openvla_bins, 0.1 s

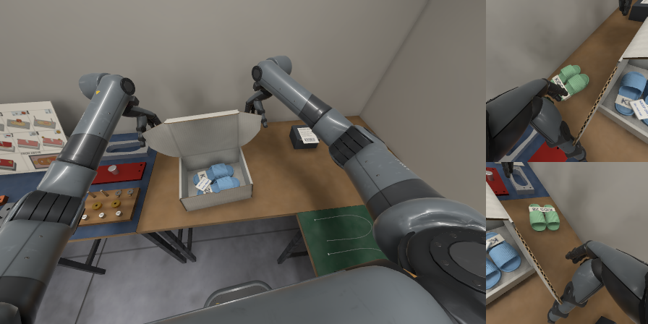R 52 -169 727, 7 86 50, -59 -37 72, 96, tips 16 -13 122, 29 103 124, 6 107 125, -18 107 121. L -345 -95 665, 10 86 50, -19 51 -84, 96, tips 15 13 121, 29 -107 123, 6 -107 125, -18 -107 121. Base. Head -12 50. Camera 1476, 0 -64 -77

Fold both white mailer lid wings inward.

128 131 125 129 130 130 255 128 128 128 128 128 128 128 128 128 128 128 128 130 131 125 128 125 127 255 128 128 128 128 128 128 128 128 128 128 128 128 128 128 128 128 128
